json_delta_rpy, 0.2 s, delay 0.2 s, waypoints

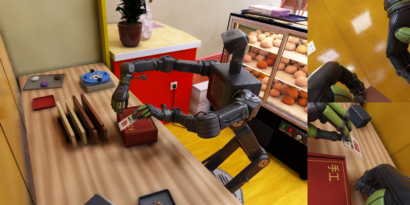R 645 23 152, -2 -4 -100, 47 88 -5, 35, tips 15 22 124, 21 72 125, 4 72 125, -13 73 121, -27 74 109. L 596 147 184, 92 17 -35, -34 -6 -94, 0, tips 15 -42 124, 24 -53 125, 6 -53 125, -10 -42 56, -22 -42 51. Base. Camera 671 1037 820, -16 -84 -52, -99 17 3

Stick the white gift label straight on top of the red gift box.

{"right": {"position": {"x": -10.3, "y": -5.6, "z": 6.1}, "rotation": {"roll": 0.1, "pitch": -0.3, "yaw": 0.0}, "thumb": {"thumb_x": 0.1, "thumb_y": -0.3, "thumb_z": 0.2}, "index": {"index_x": 0.0, "index_y": -0.2, "index_z": 0.0}, "middle": {"middle_x": 0.0, "middle_y": 0.4, "middle_z": 0.0}, "ring": {"ring_x": 0.0, "ring_y": 0.2, "ring_z": 0.0}, "little": {"little_x": 0.2, "little_y": 0.4, "little_z": 0.0}}, "left": {"position": {"x": -9.4, "y": -5.5, "z": 6.3}, "rotation": {"roll": 0.1, "pitch": -0.2, "yaw": 0.0}, "thumb": {"thumb_x": 1.2, "thumb_y": -12.2, "thumb_z": -4.4}, "index": {"index_x": -1.8, "index_y": 6.4, "index_z": -2.8}, "middle": {"middle_x": -0.7, "middle_y": 7.3, "middle_z": -3.6}, "ring": {"ring_x": -0.1, "ring_y": -0.2, "ring_z": -0.2}, "little": {"little_x": 0.6, "little_y": 0.9, "little_z": 0.6}}, "base": {"forward": -22.9, "left": -12.6, "turn_left": -1.0}}
